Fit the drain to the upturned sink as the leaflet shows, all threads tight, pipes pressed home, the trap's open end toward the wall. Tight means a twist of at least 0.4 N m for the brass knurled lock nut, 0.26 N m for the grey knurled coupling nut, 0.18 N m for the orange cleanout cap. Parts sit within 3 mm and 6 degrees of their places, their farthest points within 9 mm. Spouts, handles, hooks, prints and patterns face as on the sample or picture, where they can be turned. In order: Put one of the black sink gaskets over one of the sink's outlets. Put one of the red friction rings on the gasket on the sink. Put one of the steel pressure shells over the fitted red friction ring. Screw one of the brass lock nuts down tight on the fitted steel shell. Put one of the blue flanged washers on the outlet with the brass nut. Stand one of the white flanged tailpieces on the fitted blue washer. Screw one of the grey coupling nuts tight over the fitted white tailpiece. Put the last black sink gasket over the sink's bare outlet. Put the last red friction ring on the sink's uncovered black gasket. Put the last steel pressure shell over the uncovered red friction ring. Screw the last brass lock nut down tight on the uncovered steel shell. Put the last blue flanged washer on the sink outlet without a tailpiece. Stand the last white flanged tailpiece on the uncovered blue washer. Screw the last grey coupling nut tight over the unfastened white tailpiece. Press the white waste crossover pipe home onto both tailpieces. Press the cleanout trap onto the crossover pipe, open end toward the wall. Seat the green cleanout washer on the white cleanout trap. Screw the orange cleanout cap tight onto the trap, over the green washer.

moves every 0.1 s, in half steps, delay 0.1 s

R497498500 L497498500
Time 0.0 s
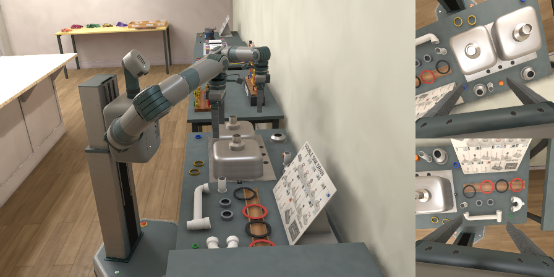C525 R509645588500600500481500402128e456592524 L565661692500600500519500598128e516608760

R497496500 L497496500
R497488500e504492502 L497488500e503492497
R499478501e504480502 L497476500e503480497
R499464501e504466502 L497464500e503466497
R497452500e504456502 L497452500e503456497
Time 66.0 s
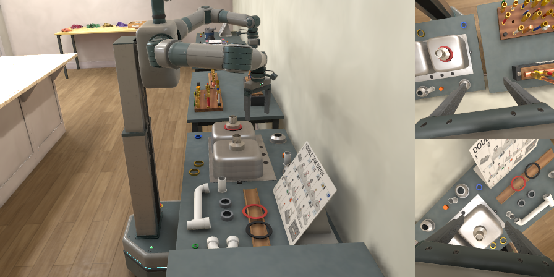C525 R556658655500600500423500436119e527571578 L569641816499600500499500600109e497563864

L553608416e596536439
L552608417e589538437
L553608419500502497500
L551610420
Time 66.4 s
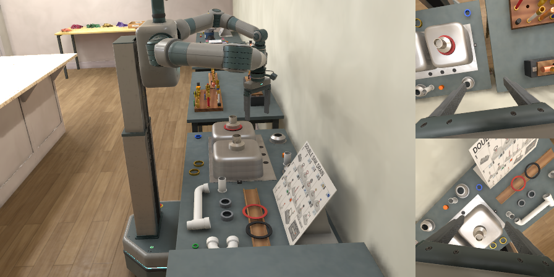C525 R556659655500600500423500436119e527571578 L578660803499600500500500600109e513568855

L553612422
L551614423
L550614424e573568414
L548614426e567570411
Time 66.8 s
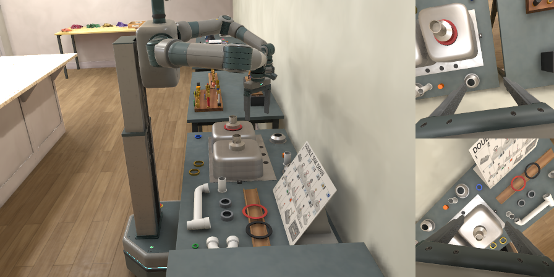C525 R556658655500600500423500436119e527571578 L587678790499600501500499600109e526577843

L548614426e563574404
L548616428e555582403
L547618430499502499500e547588400
L544622435e540594396
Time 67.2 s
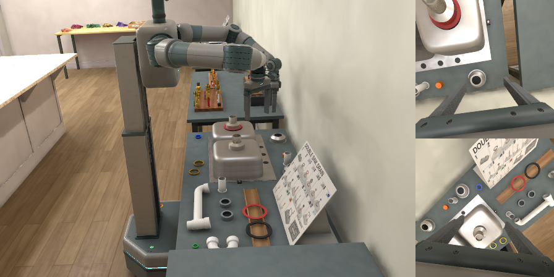C525 R556659655500600500423500436119e527571578 L596698777499600500500500600109e537589828

L539624442e530596394
L533620450
L521602467
L512576484
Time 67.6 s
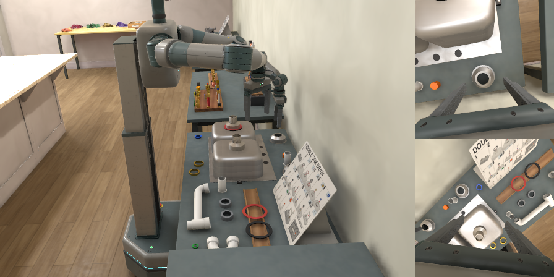C525 R556659655500600500423500436119e527571578 L602721767498600500501500600109e543608808

L504544496
hold
hold
hold
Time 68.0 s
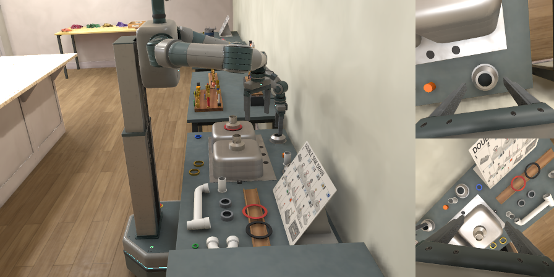C525 R556658655500600500423500436119e527571578 L603726766499600500501500600109e542612804

hold
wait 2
L497496503
hold
hold
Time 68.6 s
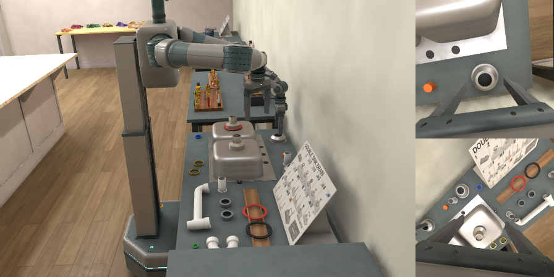C525 R556659655500600500423500436119e527571578 L603726766499600500501500600109e542612804

hold
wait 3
L497514500
L497532500
L496560498
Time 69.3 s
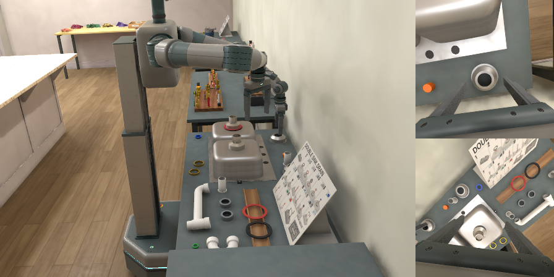C525 R556658655500600500423500436119e527571578 L603727767499600500501500600109e542612804

L496576501
L496574501
L497558500
L494538503
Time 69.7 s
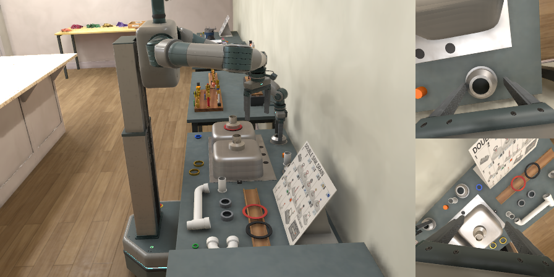C525 R556658655500600500423500436119e527571578 L603739766499600500501500600109e541621798

hold
hold
hold
hold
L499496501501500499460
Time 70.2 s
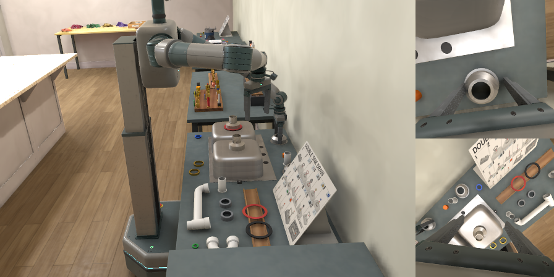C525 R556659655500600500423500436119e527571578 L603742766499600500501500600109e540625795

L499496501501500499460
L499496501501500499460
L497496503500500500490
L496496501500500500490
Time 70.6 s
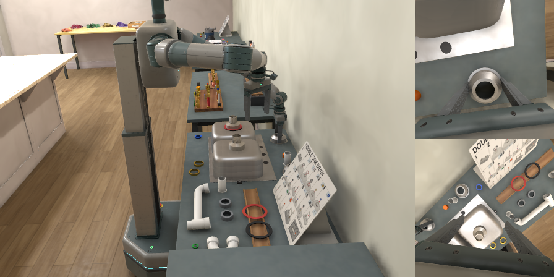C525 R556659655500600500423500436119e527571578 L603742766500600500501500600088e540625795

L496498501500500500490
L497498500
Le502500487
hold
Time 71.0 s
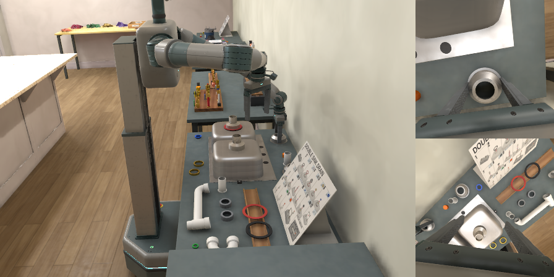C525 R556659655500600500423500436119e527571578 L603742767500600500501500600088e540625795

hold
hold
hold
hold
L497482500
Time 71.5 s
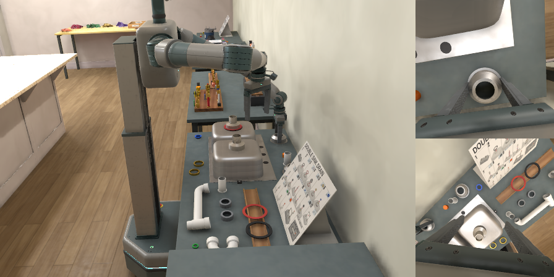C525 R556659655500600500423500436119e527571578 L603742766500600500501500600088e540624795

L496462501
L492426500499502499500
L484398501499504499500e514422563
L469376496499508501500
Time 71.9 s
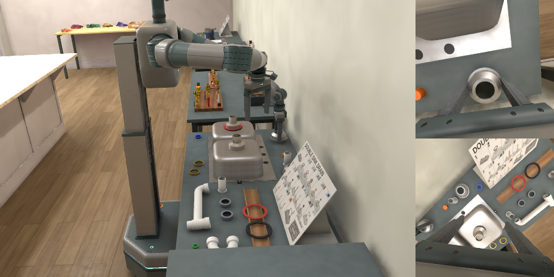C525 R556659655500600500423500436119e527571578 L603736766500600501502499600088e541620799

L449370492499512501500
L430372489500516503500
L416380485500518503500e491410570
L403388483500518503500e486414567
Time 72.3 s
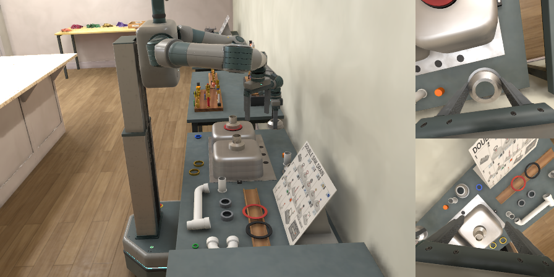C525 R556659655500600500423500436119e527571578 L595715765501600500509500600088e542604813

L393398481500518503500e485424557
L385408481500520503500e482436552
L379414478500520503500e481446545
L374422478500522503500e481452539
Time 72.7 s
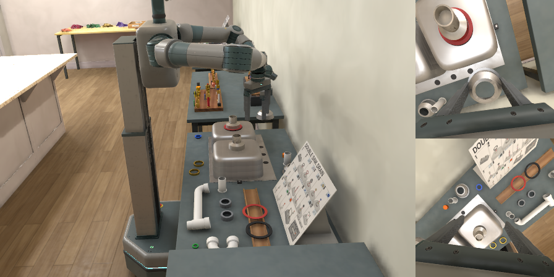C525 R556659655500600500423500436119e527571578 L578699762501600500519500598088e539590824

L368430478500522503500e483458532
L365440477500524503500e485466528
L361452476500524500500e489476518
L361470476500526500500
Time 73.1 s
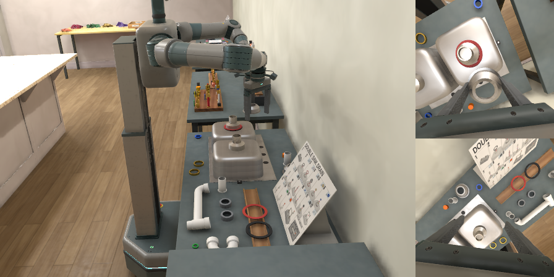C525 R556658655500600500423500436119e527571578 L557688758500600500532500595088e536582830

L365488475499526501500
L390518481500522503500
L423546487500516503500
L459566494501510501500
